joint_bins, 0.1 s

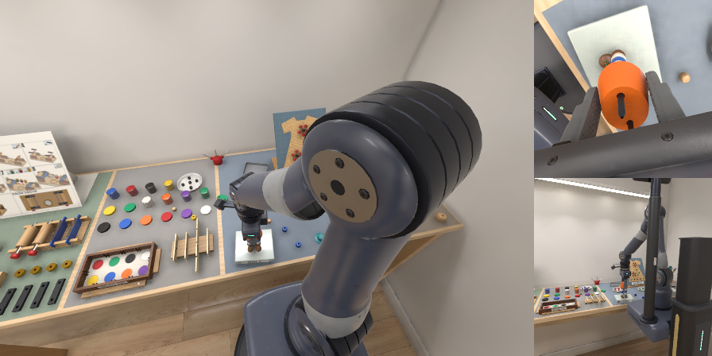R joints -25 14 120 -2 43 124, 325 117 110, 5 -1 -100, 99 -13 5, 49. Torso joints 476. Base. Camera 18 137 700, 66 -14 -74, -21 -98 0

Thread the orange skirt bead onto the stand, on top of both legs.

128 129 128 128 127 128 150 128 128 128 128
